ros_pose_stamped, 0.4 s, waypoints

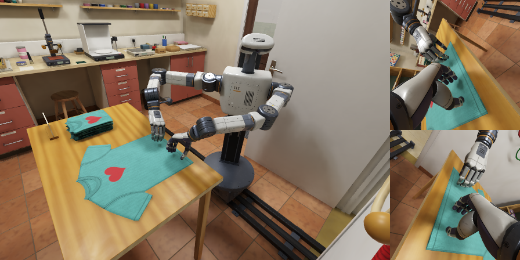R 489 -407 32, 17 -13 -98, 68 73 2, 49, tips 15 15 125, 21 79 125, 4 80 125, -12 80 122, -27 82 109. L 587 -256 30, 30 -23 -93, 54 84 -4, 49, tips 15 -15 124, 21 -79 125, 4 -79 125, -12 -80 122, -27 -82 109. Base. Camera 1241 -23 625, -81 -19 -55, -26 96 5
right_pose: {position: {x: 0.4889, y: -0.4073, z: 0.0324}, orientation: {x: 0.365, y: 0.925, z: -0.029, w: 0.104}}
right_gripper: {position: 0.0495}
right_thumb: {thumb_x: 0.0151, thumb_y: 0.0148, thumb_z: 0.1245}
right_index: {index_x: 0.0209, index_y: 0.0790, index_z: 0.1254}
right_middle: {middle_x: 0.0041, middle_y: 0.0795, middle_z: 0.1252}
right_ring: {ring_x: -0.0124, ring_y: 0.0797, ring_z: 0.1217}
right_little: {little_x: -0.0271, little_y: 0.0819, little_z: 0.1092}
left_pose: {position: {x: 0.5874, y: -0.2561, z: 0.0304}, orientation: {x: 0.274, y: 0.942, z: -0.071, w: 0.178}}
left_gripper: {position: 0.0493}
left_thumb: {thumb_x: 0.0153, thumb_y: -0.0147, thumb_z: 0.1242}
left_index: {index_x: 0.0209, index_y: -0.0789, index_z: 0.1252}
left_middle: {middle_x: 0.0039, middle_y: -0.0792, middle_z: 0.1252}
left_ring: {ring_x: -0.0124, ring_y: -0.0800, ring_z: 0.1217}
left_little: {little_x: -0.0275, little_y: -0.0816, little_z: 0.1093}
base: {forward: 0.0000, left: 0.0000, turn_left: 0.000}

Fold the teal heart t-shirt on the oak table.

right_pose: {position: {x: 0.4880, y: -0.4076, z: 0.0156}, orientation: {x: 0.365, y: 0.925, z: -0.029, w: 0.104}}
right_gripper: {position: 0.0496}
right_thumb: {thumb_x: 0.0152, thumb_y: 0.0145, thumb_z: 0.1245}
right_index: {index_x: 0.0209, index_y: 0.0792, index_z: 0.1254}
right_middle: {middle_x: 0.0041, middle_y: 0.0798, middle_z: 0.1251}
right_ring: {ring_x: -0.0125, ring_y: 0.0795, ring_z: 0.1217}
right_little: {little_x: -0.0271, little_y: 0.0817, little_z: 0.1093}
left_pose: {position: {x: 0.5878, y: -0.2549, z: 0.0161}, orientation: {x: 0.274, y: 0.942, z: -0.071, w: 0.179}}
left_gripper: {position: 0.0496}
left_thumb: {thumb_x: 0.0154, thumb_y: -0.0145, thumb_z: 0.1242}
left_index: {index_x: 0.0209, index_y: -0.0788, index_z: 0.1251}
left_middle: {middle_x: 0.0041, middle_y: -0.0797, middle_z: 0.1259}
left_ring: {ring_x: -0.0124, ring_y: -0.0803, ring_z: 0.1216}
base: {forward: -0.0001, left: 0.0000, turn_left: 0.000}
